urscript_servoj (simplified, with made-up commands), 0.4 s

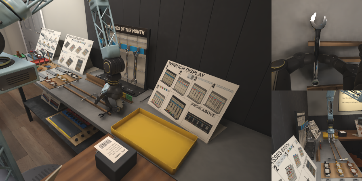R joints 16 53 -28 125 -106 -28 -9, 442 -296 867, 1 10 -99, 14 98 10, 4, tips 0 -15 157, 30 111 168, 0 12 160, -30 111 168. Torso joints 652. Camera -171 -827 1437, 75 46 -48, 53 -84 3
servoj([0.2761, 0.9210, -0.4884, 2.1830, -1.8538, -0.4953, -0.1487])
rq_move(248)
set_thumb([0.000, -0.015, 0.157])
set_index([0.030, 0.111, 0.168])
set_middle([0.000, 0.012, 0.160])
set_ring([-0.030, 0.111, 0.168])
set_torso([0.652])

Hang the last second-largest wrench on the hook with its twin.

servoj([0.2062, 0.8425, -0.5639, 2.2294, -1.8485, -0.5340, -0.1501])
rq_move(255)
set_thumb([0.000, -0.013, 0.156])
set_index([0.030, 0.110, 0.168])
set_middle([0.000, 0.007, 0.157])
set_ring([-0.030, 0.110, 0.168])
set_torso([0.653])
